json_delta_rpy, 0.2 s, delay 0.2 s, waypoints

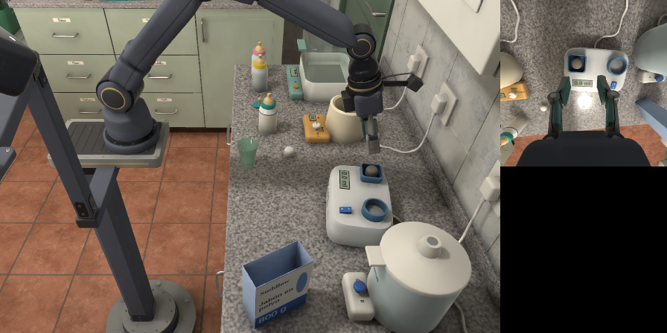R 658 -90 198, 27 -7 -96, -4 -100 6, 47. Camera 391 -760 743, 1 73 -68, 100 0 1

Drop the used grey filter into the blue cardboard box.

{"arm": {"position": {"x": 31.1, "y": 10.4, "z": -40.8}, "rotation": {"roll": 2.7, "pitch": -4.9, "yaw": -4.6}}}
